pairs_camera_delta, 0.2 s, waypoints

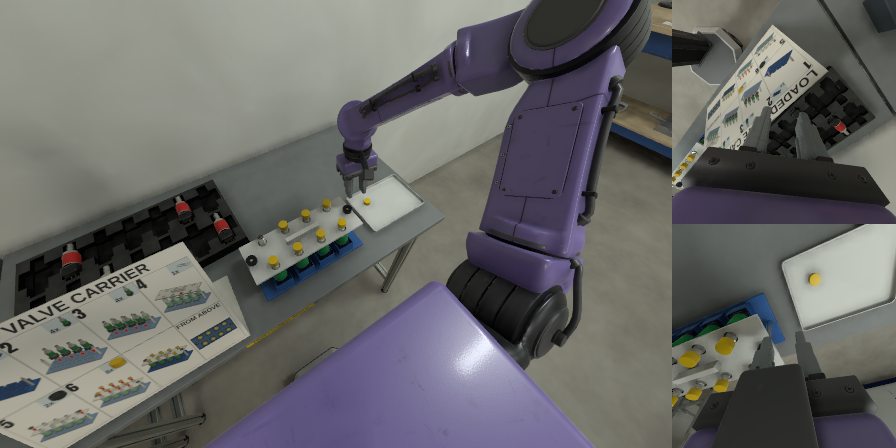R 57 -98 679, 4 60 80, 92 -34 20, 33. L -576 152 305, 0 56 83, -92 -32 22, 36. Base. Head -33 56. Camera 668, 0 -56 -83

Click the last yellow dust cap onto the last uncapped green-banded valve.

R: position x=+39 y=-12 z=+72 rotation rx=+1.9 ry=+1.4 rz=+3.9 | L: position x=+0 y=+0 z=+0
